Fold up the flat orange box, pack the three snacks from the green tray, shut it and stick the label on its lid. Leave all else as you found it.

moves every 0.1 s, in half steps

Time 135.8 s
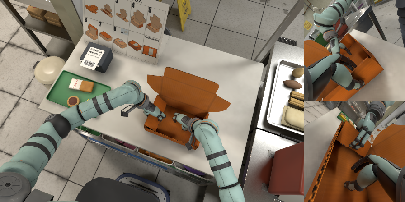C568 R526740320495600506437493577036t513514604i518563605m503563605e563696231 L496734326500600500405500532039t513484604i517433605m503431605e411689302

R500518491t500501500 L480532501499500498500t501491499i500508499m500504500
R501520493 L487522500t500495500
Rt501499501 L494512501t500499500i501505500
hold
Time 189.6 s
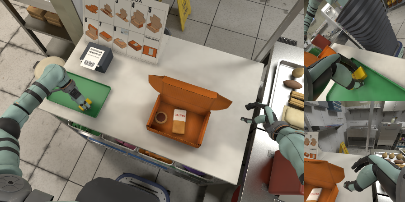C568 R579687315437572529549508587040t513513604i518565606m503565606e597633211 L415740342504600497422505562026t513484605i518446605m504444605e371680295

Lt501484496i499510497m500505498
hold
hold
Lt501484497
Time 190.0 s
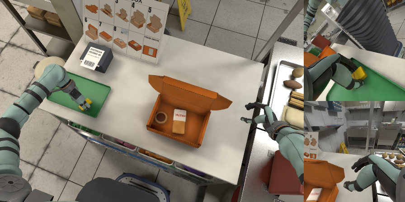C568 R579687315437572529549508587040t513513604i518565606m503565606e597633211 L415740342504600497422505562025t513483604i518446605m504445605e371680295

hold
hold
L499474498
L501448497
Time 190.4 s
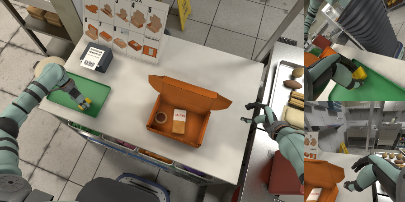C568 R579687315437572529549508587040t513513604i518565606m503565606e597633211 L415737342504600497422505562025t513483605i518446605m504445605e370679295

L513436495
L529434491
L553432488
L571432485499498498500
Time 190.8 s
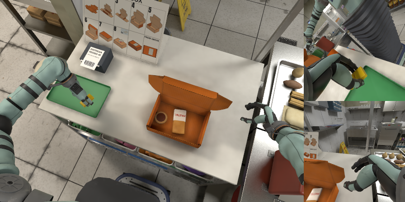C568 R579687315437572529549508587040t513513604i518565606m503565606e597633211 L424723340504600497422505562025t513483605i518446605m504445605e368674297

L575448488499488498500
L575466492499478498500
L574478495499470498500
L572486496499466498500
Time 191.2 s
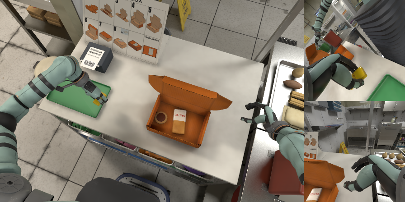C568 R579687315437572529549508587040t513513604i518565606m503565606e597633211 L439716339504600497414505550025t513483605i518446605m504445605e371673300

L571490497499464498500
L572490499502462499500
L572490499502462499500e527522504
L573492498501462497500
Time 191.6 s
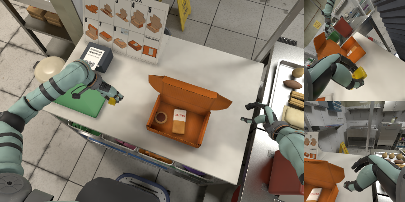C568 R579687315437572529549508587040t513513604i518565606m503565606e597633211 L456715339505600499402505521025t513483605i518446605m504445605e376676301

L572492499501462497500
L572490499502464499500
L573490498502464499500
L574492495502464499500
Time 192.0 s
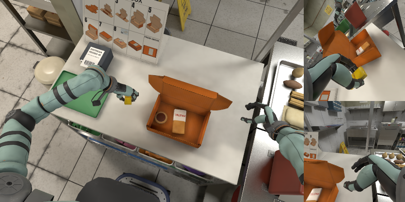C568 R579687315437572529549508587040t513513604i518565606m503565606e597633211 L473713339505600500400505494025t513483605i518446605m504445605e384679303

L583494486502472499500
L593498474502480499500
L599502469502484499500e581520505
L600502466499486498500e586520500
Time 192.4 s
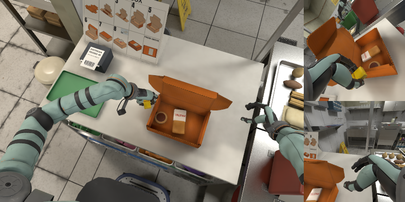C568 R579687315437572529549508587040t513513604i518565606m503565606e597633211 L494713334505600501402505479025t513483605i518446605m504445605e398682306

L600502466500486500500e589514498
L600502466502486499500
L600500466502488499500
L599502464502488499500
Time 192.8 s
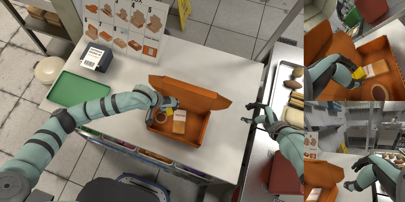C568 R579687315437572529549508587040t513513604i518565606m503565606e597633211 L516714327505600501405505469025t513483605i518446605m504445605e418684305

L599502464502486499500
L598504467502486499500
L587516468502490499500
L569532473502492499500
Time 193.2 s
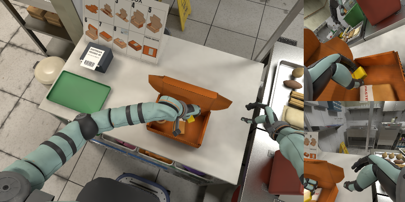C568 R580687315437572529549508587040t513513604i518565606m503565606e597633211 L535717321504600501408505462025t513483605i518446605m504445605e438682300

L541550483
L514564493
L501568497
L497564499
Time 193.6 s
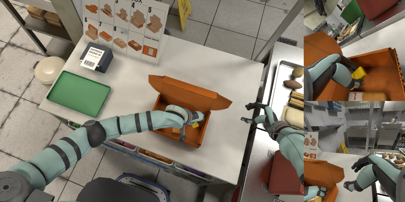C568 R579687315437572529549508587040t513513604i518565606m503565606e597633211 L541731319505600502408505460025t513483605i518446605m504445605e445684295

L496546500
L496530497
L496524497
L497522499e506496499
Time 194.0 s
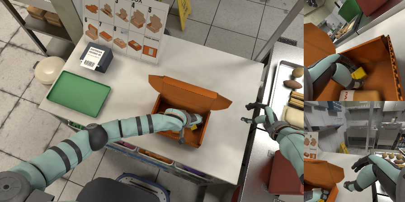C568 R580687315437572529549508587040t513513604i518565606m503565606e597633211 L541739319505600502408505460025t512483605i518446606m504445605e446686292

L496512500e504494503
L496502500e503496501
hold
hold
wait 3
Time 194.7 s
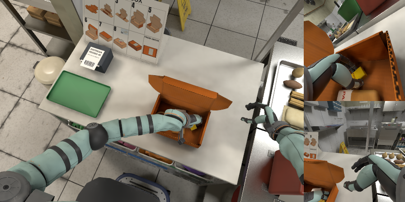C568 R579687315437572529549508587040t513513604i518565606m503565606e597633211 L541740319505600502408505460025t512483605i518446606m504444605e446685293

L496498500
Lt503484497m500504499
L495496498
hold
